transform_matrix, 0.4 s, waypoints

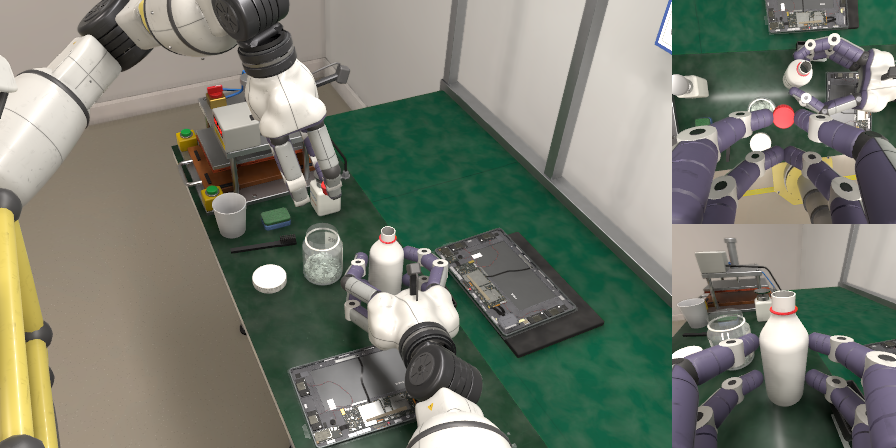R 753 155 74, 20 94 -28, 98 -20 0, 64, tips 29 -46 234, 29 44 234, -29 44 234, -29 -44 234. L 637 229 261, 21 -12 -97, -10 -99 10, 26, tips 29 25 234, 29 -27 234, -29 -11 233, -29 10 233. Camera 316 -658 998, 29 70 -66, 92 -38 0
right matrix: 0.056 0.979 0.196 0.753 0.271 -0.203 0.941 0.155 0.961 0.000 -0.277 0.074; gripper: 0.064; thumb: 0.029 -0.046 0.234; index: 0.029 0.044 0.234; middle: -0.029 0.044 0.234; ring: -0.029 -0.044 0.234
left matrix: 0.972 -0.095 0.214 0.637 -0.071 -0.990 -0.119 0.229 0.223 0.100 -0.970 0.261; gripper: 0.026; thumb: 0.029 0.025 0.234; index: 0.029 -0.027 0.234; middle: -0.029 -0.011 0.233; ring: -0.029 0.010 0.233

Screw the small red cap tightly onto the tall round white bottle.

right matrix: 0.058 0.978 0.202 0.754 0.272 -0.210 0.939 0.155 0.960 0.000 -0.279 0.074; gripper: 0.054; thumb: 0.029 -0.041 0.234; index: 0.029 0.041 0.235; middle: -0.029 0.041 0.235; ring: -0.029 -0.039 0.234
left matrix: 0.992 -0.090 0.086 0.696 -0.087 -0.996 -0.031 0.188 0.089 0.023 -0.996 0.256; gripper: 0.011; thumb: 0.029 0.017 0.232; index: 0.029 -0.015 0.231; middle: -0.029 -0.001 0.229; ring: -0.029 0.000 0.229
